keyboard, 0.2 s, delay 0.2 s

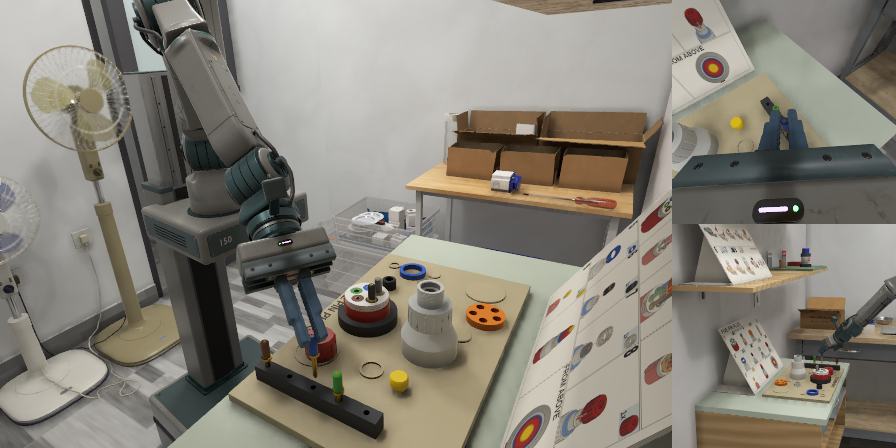R -44 287 382, 32 61 -72, -91 0 -41, 9. Camera 394, -2 38 93, 100 6 0

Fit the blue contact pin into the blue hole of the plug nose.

> d16 r15 w37 q1 x3
